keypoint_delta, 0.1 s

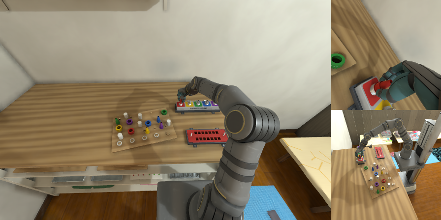R 100 506 577, -1 100 3, -39 -3 92, 13, tips 13 26 104, 20 52 106, 6 52 105. Base. Camera 584, 0 72 70, 100 0 0

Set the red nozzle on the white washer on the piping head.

R500499500501501496497500504t500499500i500501500m500501500 B500500500
